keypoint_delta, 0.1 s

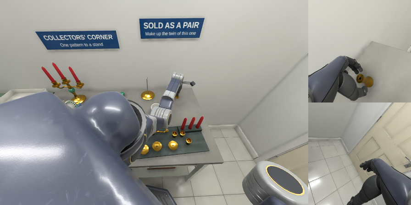R 493 471 -151, 0 100 0, 82 0 57, 96, tips 15 -12 123, 21 106 124, 4 106 125, -13 107 122, -28 104 102. L 196 609 698, 0 100 0, -32 0 -95, 43, tips 15 -18 124, 23 -76 125, 6 -77 125, -10 -40 66, -22 -39 60. Base. Head 55 46. Camera 663, 0 72 69, 100 0 0

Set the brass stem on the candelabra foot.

R500500500500500500500500500 L500500500501499504499499496t500496500i500505500m500504500r500500500l500500500 B500500500
